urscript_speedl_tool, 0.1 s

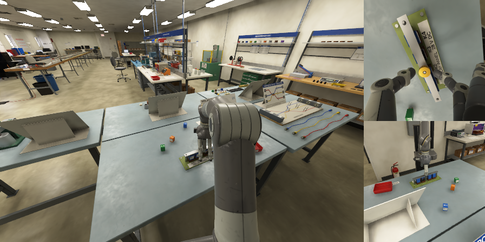R 139 595 609, 0 100 0, 2 0 -100, 43, tips 0 -34 176, 30 122 159, 0 32 178, -30 125 157. Base. Camera 696, 0 54 84, 100 0 0

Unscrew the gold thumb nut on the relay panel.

speedl(in_tool([-0.001, 0.002, 0.010, 0.00, 0.08, 0.52]), a=5)
rq_move(183)
set_thumb([0.000, 0.000, 0.000])
set_index([0.000, 0.000, 0.000])
set_middle([0.000, 0.000, 0.000])
set_ring([0.000, 0.000, 0.000])
set_base([0.000, 0.000, 0.00])
